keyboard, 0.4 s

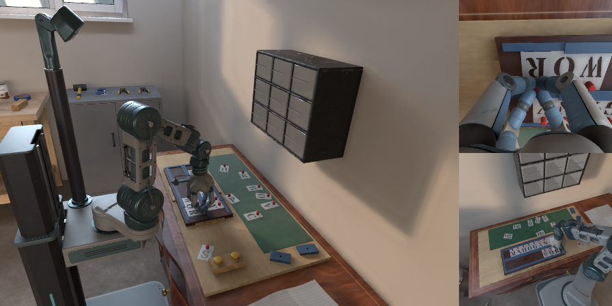R -84 724 1004, 3 100 -2, 41 0 91, 6, tips 0 -12 158, 13 0 158, 0 14 158, -13 0 156. Base. Camera 775, 2 43 90, 100 -4 0

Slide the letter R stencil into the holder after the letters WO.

> a5 w11 x6 thumb 0 -9 4 index 12 -1 6 middle -1 13 7 ring -9 -1 5
